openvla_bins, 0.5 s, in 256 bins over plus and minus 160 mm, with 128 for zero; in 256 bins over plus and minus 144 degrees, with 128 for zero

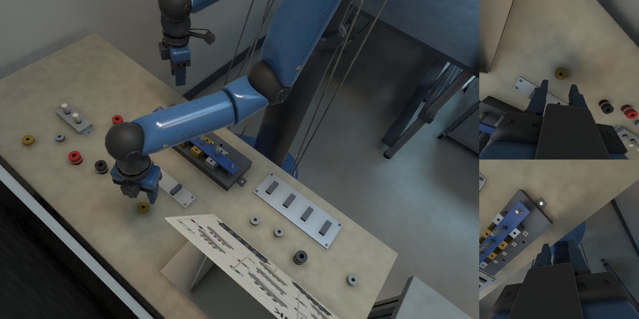R -181 -247 921, -13 53 84, -36 -81 46, 36. L -238 85 768, -13 53 84, -96 -26 2, 43. Base. Camera 1588, 13 -53 -84

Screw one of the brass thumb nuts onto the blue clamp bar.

128 128 128 128 128 128 98 123 143 143 129 126 125 117 128 128 128
